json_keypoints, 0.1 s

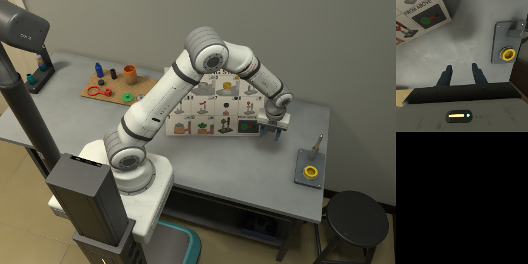R 390 -420 172, 1 0 -100, 2 -100 0, 47. Base. Camera -490 -409 1246, 59 19 -78, 31 -95 1
{"arm": {"points": [389.5, -419.3, 292.3, 389.3, -386.0, 172.1, 390.9, -453.4, 172.4]}, "base": [0.0, 0.0, 0.000]}

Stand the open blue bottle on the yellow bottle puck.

{"arm": {"points": [394.1, -365.3, 303.6, 393.8, -331.2, 183.8, 395.5, -398.6, 183.5]}, "base": [0.1, 0.0, 0.000]}
